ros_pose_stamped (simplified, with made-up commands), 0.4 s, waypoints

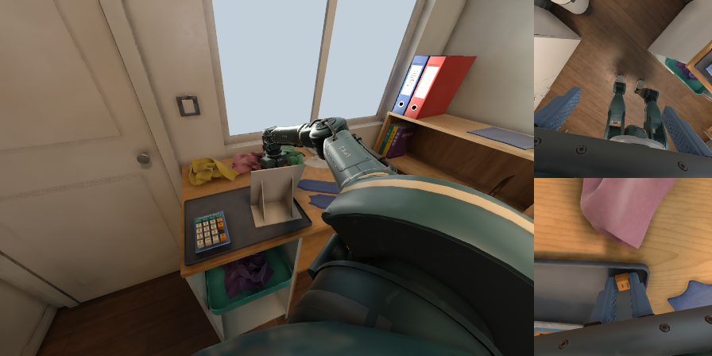R 484 -562 24, -14 2 -99, -18 -98 0, 18. L 380 170 335, 0 0 -100, 0 -100 0, 110. Base. Head -48 36. Camera 88 -65 503, 54 -60 -59, -74 -67 0
right_pose: {position: {x: 0.4839, y: -0.5618, z: 0.0241}, orientation: {x: -0.993, y: 0.089, z: 0.071, w: 0.005}}
right_gripper: {position: 0.0179}
left_pose: {position: {x: 0.3801, y: 0.1703, z: 0.3351}, orientation: {x: 1.000, y: 0.000, z: 0.000, w: 0.000}}
left_gripper: {position: 0.1100}
base: {forward: 0.0000, left: 0.0000, turn_left: 0.000}
head: {pan: -0.837, tilt: 0.630}

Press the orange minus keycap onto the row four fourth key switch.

right_pose: {position: {x: 0.4837, y: -0.5621, z: 0.0462}, orientation: {x: -0.994, y: 0.086, z: 0.071, w: 0.005}}
right_gripper: {position: 0.0148}
left_pose: {position: {x: 0.3802, y: 0.1702, z: 0.3350}, orientation: {x: 1.000, y: 0.000, z: 0.000, w: 0.000}}
base: {forward: -0.0001, left: -0.0003, turn_left: 0.000}
